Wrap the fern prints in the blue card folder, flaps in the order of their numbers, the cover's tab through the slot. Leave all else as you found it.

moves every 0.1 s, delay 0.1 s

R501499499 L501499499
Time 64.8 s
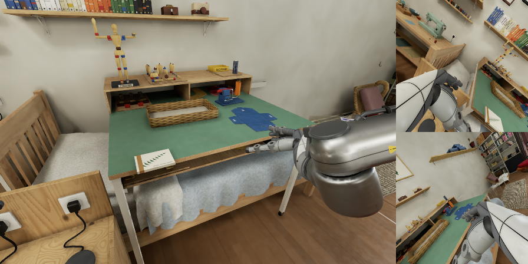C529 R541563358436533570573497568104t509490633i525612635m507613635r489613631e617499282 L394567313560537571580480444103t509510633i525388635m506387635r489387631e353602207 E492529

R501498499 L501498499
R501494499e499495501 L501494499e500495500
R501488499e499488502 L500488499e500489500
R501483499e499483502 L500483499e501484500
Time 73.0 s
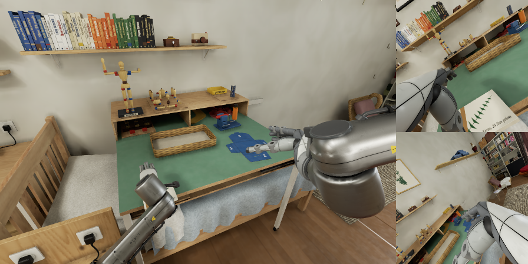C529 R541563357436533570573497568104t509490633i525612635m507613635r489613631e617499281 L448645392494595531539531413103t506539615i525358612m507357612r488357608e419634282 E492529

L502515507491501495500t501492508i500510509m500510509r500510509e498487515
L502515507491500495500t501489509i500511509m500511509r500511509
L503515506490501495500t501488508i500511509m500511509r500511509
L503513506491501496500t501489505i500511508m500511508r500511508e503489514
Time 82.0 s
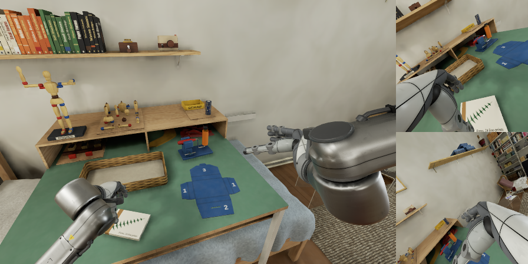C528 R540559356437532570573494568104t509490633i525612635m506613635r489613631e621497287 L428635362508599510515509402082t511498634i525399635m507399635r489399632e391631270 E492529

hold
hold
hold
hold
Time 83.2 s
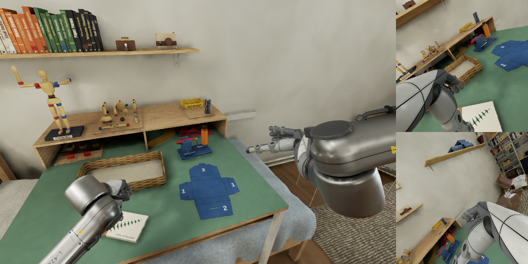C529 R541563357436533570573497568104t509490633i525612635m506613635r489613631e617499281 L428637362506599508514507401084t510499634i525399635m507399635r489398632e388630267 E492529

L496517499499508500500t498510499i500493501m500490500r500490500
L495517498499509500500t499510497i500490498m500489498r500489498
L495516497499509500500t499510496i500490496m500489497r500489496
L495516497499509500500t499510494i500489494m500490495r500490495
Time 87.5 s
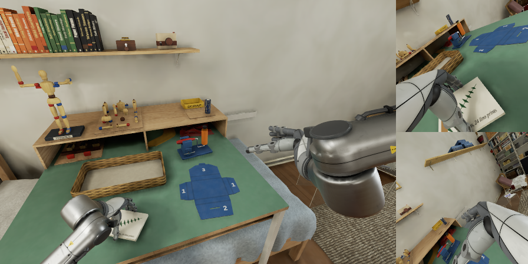C529 R541563358436533570573497568104t509490633i525612635m506613635r489613631e617499281 L425659361507600502482503402100t509509633i525393635m507392635r489392631e381630257 E492529

L502469497500497500500t500477504
L502472495500493500500t500477504
L503479493500488500500t500477504i499512502
L505485492500485500500t500477504
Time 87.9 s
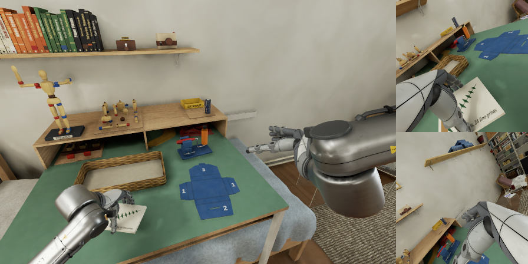C529 R541563358436533570573497568104t509490633i525612635m506613635r489613631e617499281 L426647359507600502489503401100t509509633i525393635m507392635r489392631e380628260 E492529

L506489491500483500500t500477504
L506490492500484500500t500477504
L504494494499490500500t500477504
Lt500477504
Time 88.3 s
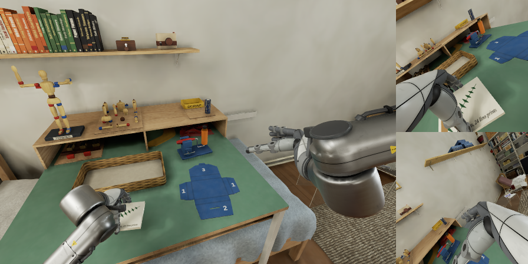C529 R541563358436533570573497568104t509490633i525612635m506613635r489613631e617499281 L428642356507600504513503401100t509509633i525393635m506392635r488392631e385632261 E492529

Lt500477504m500507500
Lt500477504
Lt500477504
Lt500477504
Lt500477504 B502497500
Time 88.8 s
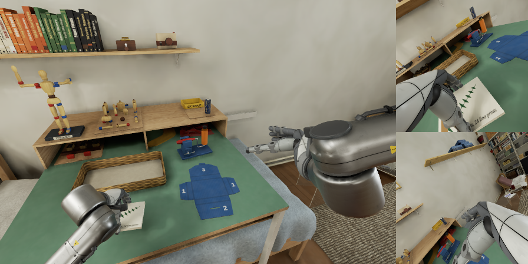C529 R541563358436533570573497568104t509490633i525612635m506613635r489613631e617499281 L428642356507600504514503401100t509509633i525393635m507392635r488392631e386632261 E492529

Lt500477504 B507489501
Lt500477504 B515478503
Lt500477504 B523468504
L504499503500500501500t500478504 B529459504
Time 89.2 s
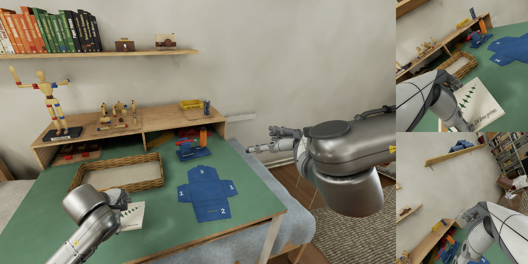C528 R541563358437533570573497568104t509490633i525612635m506613635r489613631e617499281 L429642357507600504514503401100t509509633i525393635m507392635r488392631e387632262 E492529

L503499502t500478504 B533453505
Lt500477504 B535451506
L500498497t500477504 B534452505
Lt500477504 B532455505
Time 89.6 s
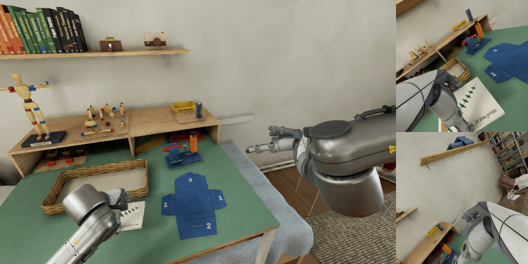C529 R541563358436533570573497568104t509490633i525612635m506613635r489613631e617499281 L428642356506600504514503401100t509509633i525393635m507392635r488392631e386632261 E492529

Lt500477504r500503501 B528461505
Lt500478504 B522470503
Lt500478504 B514480502
Lt500478504 B506491501
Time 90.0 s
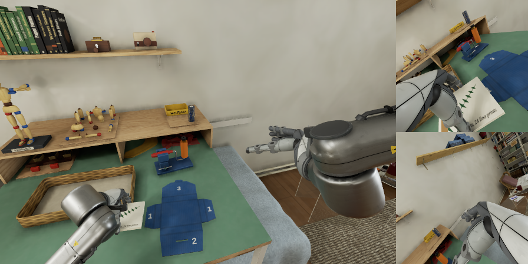C529 R541564357436533570573498568104t509490633i525612635m506613635r489613631e616499280 L427642356506600504514503401100t509509633i525393635m507392635r488392632e385632260 E492529

Lt500478504r500502500
Lt500478504
Lt500478504
Lt500478504r500503501
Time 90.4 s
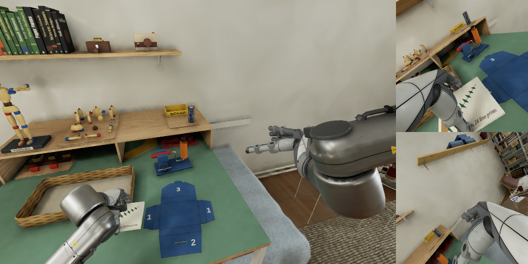C529 R541563357436533570573497568104t509490633i525612635m506613635r489613631e618499282 L428642356507600504514503401100t509509633i525393635m507392635r488392631e387632262 E492529

Lt500478504
Lt500478504
Lt500478504r500502500
Lt500478504
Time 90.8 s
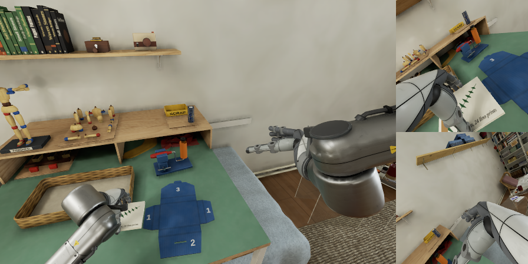C529 R541563358436533570573497568104t509490633i525612635m506613635r489613631e617499281 L428642356506600504514503401100t509509633i525393635m507392635r488392632e386632261 E492529

Lt500478504
Lt500478504r500503501 E501501
Lt500478504 E506516
Lt500478504 E516542
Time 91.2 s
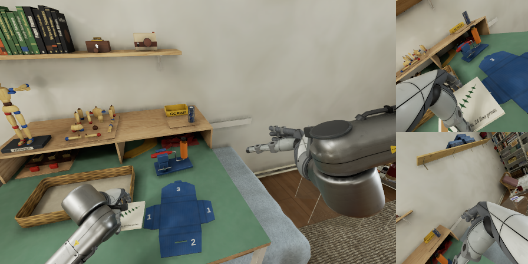C529 R541563358437533570573497568104t509490633i525612635m506613635r489613631e617499281 L428642356507600504513503401100t509509633i525393635m507392635r488392632e387632262 E492529

Lt500478504r500502500 E526567
Lt500478504 E529575
Lt500478504 E523560
Lt500478504r500503501
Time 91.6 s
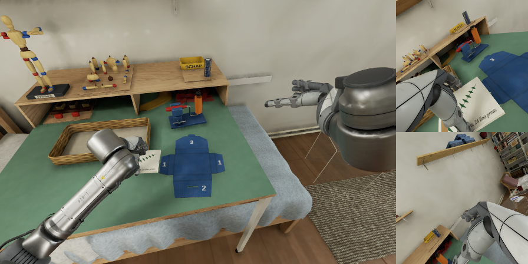C544 R554558355444533576580497560104t509490633i525612635m506613635r489613631e622493271 L442637365507600503503503400100t509509633i525393635m507392635r488392632e390626275 E498544

Lt500478504
Lt500478504
Lt500478504r500502500
Lt499478504
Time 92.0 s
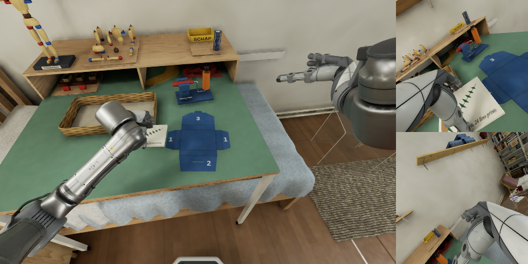C549 R558556354446533578582497558104t509490633i525612635m506613635r489613631e623492268 L446635368507600503500503400100t509509633i525393635m507392635r488392632e392625279 E500549

Lt499478504
Lt499478504
Rt501505501i500504499m500501500 Lt499478504r500503501
Rt504527505i501516493m500510499r500504499 Lt499478504
Rt511565500i503531482m499525495r498513496 Lt499478504
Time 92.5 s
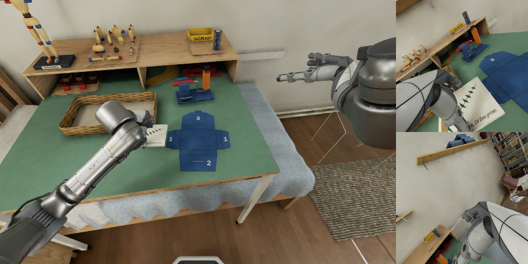C549 R558556354446533578582497558104t509493634i525614634m506613635r489613631e623492268 L446635368507600503500503400100t509509633i525393635m507392635r488392632e392625279 E500549

Rt517593480i504536474m499537487r495532484 Lt499478504r500502500
Rt517585466i503526479m498539478r494532482 Lt499478504
Ri501512488m499522485r494528479 Lt499478504
Rm499510491r497510492 Lt499478504r500503500
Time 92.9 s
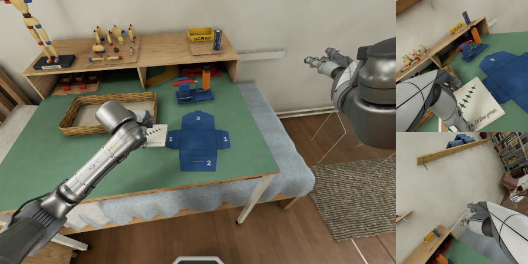C549 R558556354446533578582497558048t527590615i529651610m505657619r483647615e623492268 L446635368507600503500503400100t509509633i525393635m507392635r488392632e392625279 E500549

Rt502508492i498497503m500502499 Lt499478504
Rt499495498i492473521m499478514r501486511 Lt499478504
Rt497478497i490438531m499420517r503442521 Lt499478504r500504501
Rt494457489i492412522m501392479r506402495 Lt499478504
